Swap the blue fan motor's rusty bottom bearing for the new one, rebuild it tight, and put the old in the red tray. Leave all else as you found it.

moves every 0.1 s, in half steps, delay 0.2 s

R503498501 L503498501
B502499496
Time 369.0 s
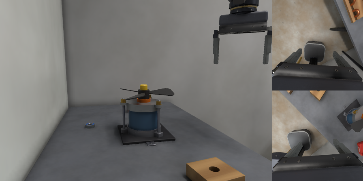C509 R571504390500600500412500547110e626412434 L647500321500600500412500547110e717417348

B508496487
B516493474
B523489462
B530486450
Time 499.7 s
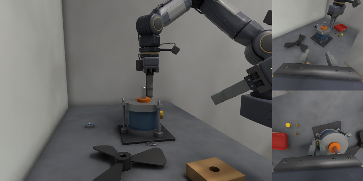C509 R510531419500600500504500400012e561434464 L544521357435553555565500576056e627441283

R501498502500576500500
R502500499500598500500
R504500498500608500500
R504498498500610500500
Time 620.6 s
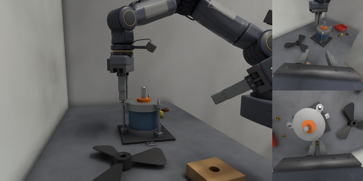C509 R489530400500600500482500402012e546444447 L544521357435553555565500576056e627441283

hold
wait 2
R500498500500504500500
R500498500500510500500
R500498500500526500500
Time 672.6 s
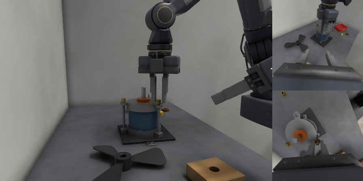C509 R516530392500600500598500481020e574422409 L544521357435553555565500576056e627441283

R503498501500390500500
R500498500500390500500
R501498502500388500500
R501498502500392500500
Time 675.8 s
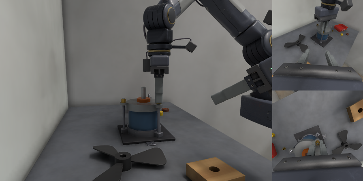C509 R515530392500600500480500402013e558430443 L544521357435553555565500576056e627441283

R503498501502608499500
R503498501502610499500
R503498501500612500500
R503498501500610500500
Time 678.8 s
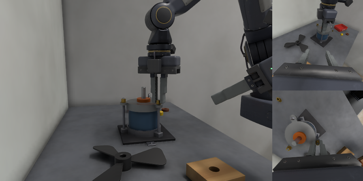C509 R515531392500600500590500456013e576423404 L544521357435553555565500576056e627441283

R501498502500454500500
R501498502500426500500
R501498502500402500500
R501498502498390501500
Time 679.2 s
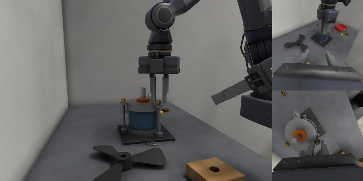C509 R516531392500600500598500481021e574422408 L544521357435553555565500576056e627441283

R500498500498390501500
R503500501500392500500
R503500501500390500500
R501498502500388500500
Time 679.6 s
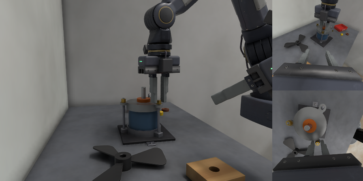C509 R515531392500600500581500558021e571422416 L544521357435553555565500576056e627441283

R501498502500392500500
R503498501500390500500
R503498501500390500500
R502498499500392500500
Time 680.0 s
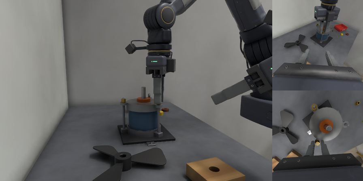C509 R515531392500600500510500599021e567423424 L544521357435553555565500576056e627441283

R502500499500390500500
R501500502500392500500
R501498502500388500500
R503498501500390500500
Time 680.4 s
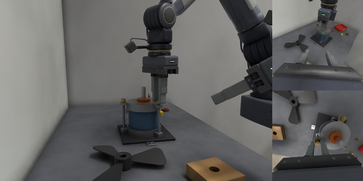C509 R515531391500600500433500575021e564424430 L544521357435553555565500576056e627441283

R503498501500390500500
R503500501500390500500
R501500502500388500500
R501498502500390500500
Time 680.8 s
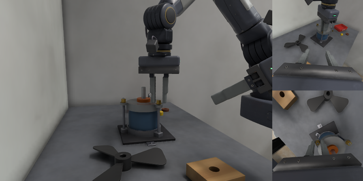C509 R516531392500600501400500501021e562426435 L544521357435553555565500576056e627441283

R502498499500390500500
R502500499500390500500
R503500501500390500500
R503498501500392500500
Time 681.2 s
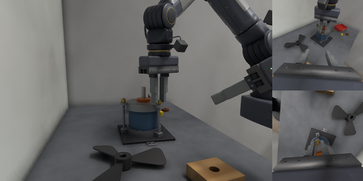C509 R515531392500600501433500426021e559429440 L544521357435553555565500576056e627441283

R503498501500396500500
R500500500500436500500
hold
R502498499500498500500
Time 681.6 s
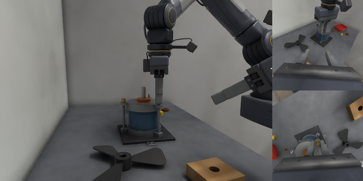C509 R515531392500600500503500400021e557431444 L544521357435553555565500576056e627441283

hold
R503498501498496501500
R503498501498474501500
R501498502500450500500
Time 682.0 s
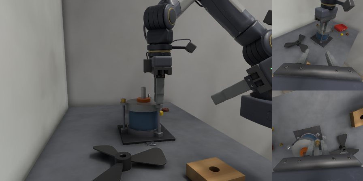C509 R515531391500600500507500400021e557431444 L544521357435553555565500576056e627441283

R501498502500440500500
R503498501500442500500
R503500501500464500500
R502500499
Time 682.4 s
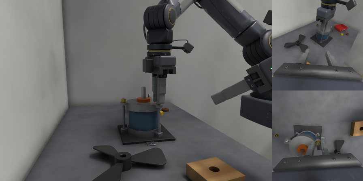C509 R515530392500600500541500409021e556433447 L544521357435553555565500576056e627441283

hold
R502498499500500500500
R503498501500500500479
R503498501500504500500
R503498501500510500500
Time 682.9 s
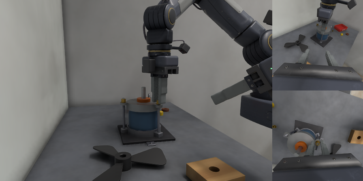C509 R515531392500600500551500414021e556433447 L544521357435553555565500576056e627441283

R502498499500526500500
R502498499500544500500
R500500500500572500500
R500498500500594500500
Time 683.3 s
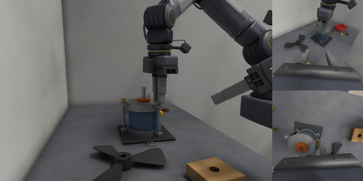C509 R516531392500600500538500408012e556432446 L544521357435553555565500576056e627441283

R501500502500602500500
R501500502500604500500
R501500502500602500500
R501500502500604500500
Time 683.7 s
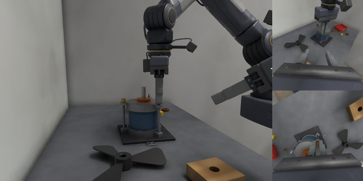C509 R516531391500600500471500404012e558429442 L544521357435553555565500576056e627441283

R501500502500604500500
R501500502500602500500
R502500504500604500500
R502498504500604500500
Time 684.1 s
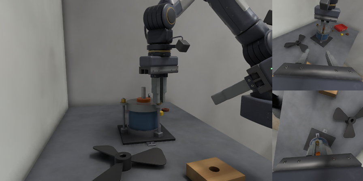C509 R515531391500600500412500453012e561427437 L544521357435553555565500576056e627441283

R502498504502604499500
R503500503502606499500
R503500503500602500500
R503500503502602499500
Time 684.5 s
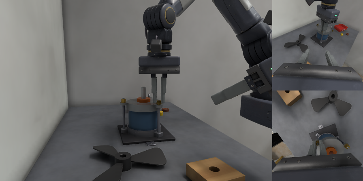C509 R515531391500600500404500529012e563425432 L544521357435553555565500576056e627441283

R503500503502604499500
R503500503502604499500
R503500503502604499500
R505498502500602500500
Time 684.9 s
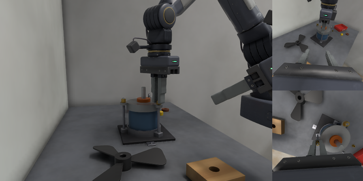C509 R515531391500600500453500589012e566423427 L544521357435553555565500576056e627441283

R505498502500602500500
R504500500499604498500
R504500500499604498500
R504500500499604498500
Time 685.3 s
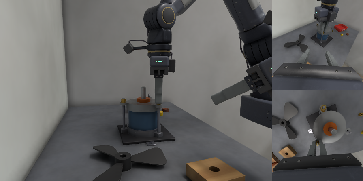C509 R515531392500600500528500596012e569422421 L544521357435553555565500576056e627441283

R504500500499602498500
R504500500500604500500
R504500500500604500500
R504498498500602500500
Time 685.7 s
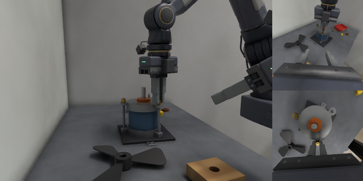C509 R515531392500600500588500547012e572422414 L544521357435553555565500576056e627441283

R502498499500602500500
R502498499500596500500
R502498499500560500500
R502498499500520500500
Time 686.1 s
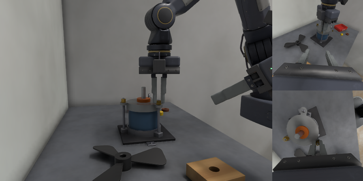C509 R515531392500600500596500472012e575423406 L544521357435553555565500576056e627441283

hold
hold
R502498499500496500510
R502498499500490500509
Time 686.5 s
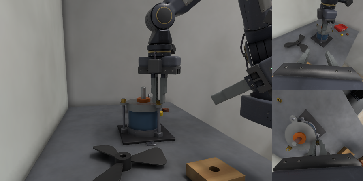C509 R515531392500600500590500455012e576423405 L544521357435553555565500576056e627441283

R502498499500474500500
R501498502500454500500
R501500502500426500500
R501500502500402500500
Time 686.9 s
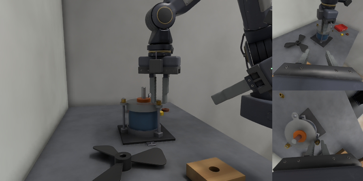C509 R516531391500600500597500474021e575423407 L544521357435553555565500576056e627441283

R501498502500392500500
R501498502500390500500
R503498501500392500500
R503498501500390500500
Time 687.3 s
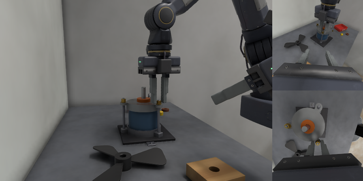C509 R515531391500600500587500550021e571422415 L544521357435553555565500576056e627441283

R503500501500390500500
R503500501500392500500
R503498501499388498500
R501498502500388500500
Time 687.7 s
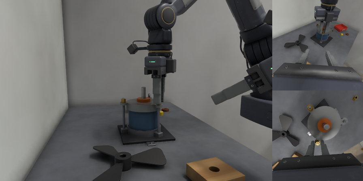C509 R515531391500600500522500598021e568422422 L544521357435553555565500576056e627441283

R501498502500390500500
R503500501500390500500
R503500501500390500500
R503498501500388500500
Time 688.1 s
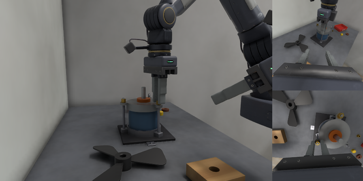C509 R515531392500600500442500582021e565424429 L544521357435553555565500576056e627441283

R500498500500390500500
R500498500500390500500
R503500501500392500500
R503498501500390500500
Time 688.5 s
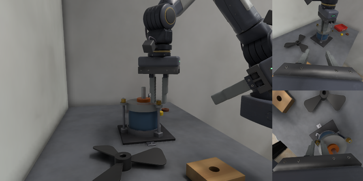C509 R515531392500600500401500511021e562426434 L544521357435553555565500576056e627441283

R503498501500390500500
R502498499500388500500
R503500501500390500500
R501500502498390501500
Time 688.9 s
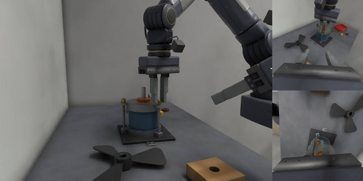C509 R516531392500600501425500434021e560428439 L544521357435553555565500576056e627441283

R501500502500388500500
R502498499500396500500
R502498499500436500500
R503498501500478500500
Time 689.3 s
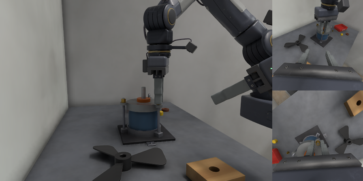C509 R515531392500600500497500400021e557431444 L544521357435553555565500576056e627441283

hold
hold
R500498500500504500480
R500498500500510500500
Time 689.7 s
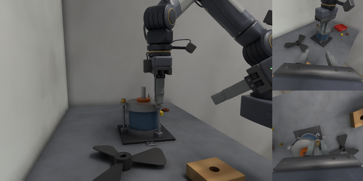C509 R516531392500600500507500400021e557431445 L544521357435553555565500576056e627441283

R503500501500526500500
R503500501498546501500
R502498499498574501500
R503498501500598500500
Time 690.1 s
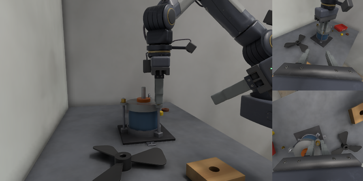C509 R515531392500600500487500401013e557431444 L544521357435553555565500576056e627441283

R503498501500608500500
R503498501502612499500
R503498501502612499500
R503498501500610500500
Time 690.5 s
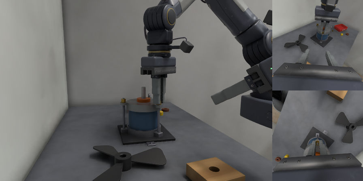C509 R515531391500600500421500439012e560428439 L544521357435553555565500576056e627441283

R503498501500610500500
R503498501500612500500
R503498501500610500500
R503498501500608500500
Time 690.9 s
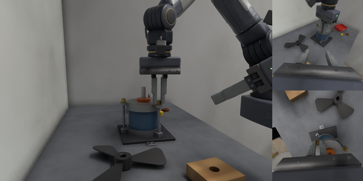C509 R515531391500600500402500519012e562425434 L544521357435553555565500576056e627441283

R503498501499612498500
R503498501499610498500
R503498501500610500500
R503498501500612500500
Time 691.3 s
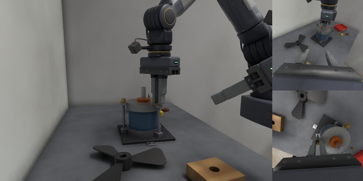C509 R515531392500600500447500585012e565424428 L544521357435553555565500576056e627441283

R503498501500610500500
R503498501500608500500
R503498501500610500500
R503498501500612500500
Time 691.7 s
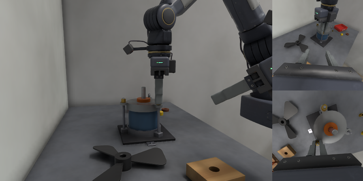C509 R515531392500600500527500596012e568422422 L544521357435553555565500576056e627441283

R503498501500610500500
R503498501500610500500
R503498501500610500500
R503498501500610500500
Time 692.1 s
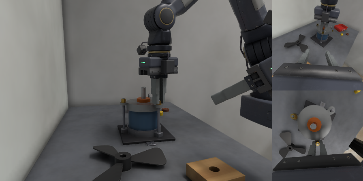C509 R515531392500600500590500544012e571422414 L544521357435553555565500576056e627441283

R503498501500610500500
R503498501500602500500
R503498501500564500500
R503498501500522500500
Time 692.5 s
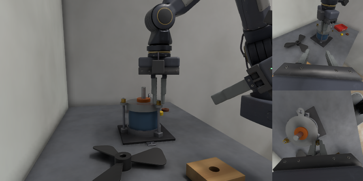C509 R515531392500600500593500464012e575423406 L544521357435553555565500576056e627441283

hold
hold
R503496501500498500512
hold
R503496501500500500500
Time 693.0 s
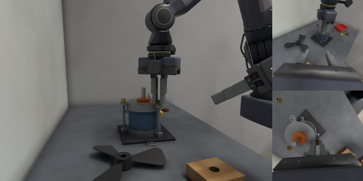C509 R515531392500600500590500455012e575423405 L544521357435553555565500576056e627441283

hold
hold
R500500500
hold
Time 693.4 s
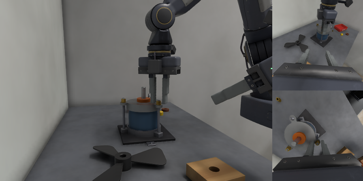C509 R516531392500600500590500456024e575423405 L545521357435553555565500576056e627441283

hold
hold
R501472502500490500500
R502444504500476500500
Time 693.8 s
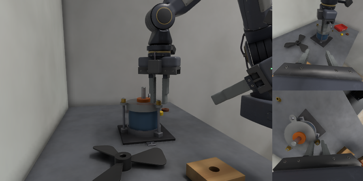C509 R515531391500600500590500456024e575423405 L544521357435553555565500576056e627441283

R498428516500456500500
R493434534500438500500
R485458564500430500500
R477486589500430500500
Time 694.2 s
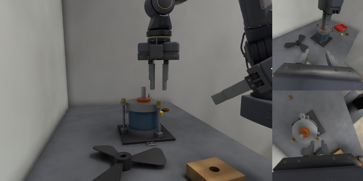C509 R515518395500600500599500486024e579418414 L545521357435553555565500576056e627441283

R473500602500430500500
R474500604500430500500
R474498599500430500500
R475498601500428500500
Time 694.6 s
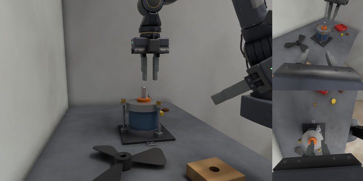C509 R509516416500600500593500538024e575417428 L544521357435553555565500576056e627441283

R475500601500428500500
R476506598501426502500
R478520587501422502500
R482540572500418500500
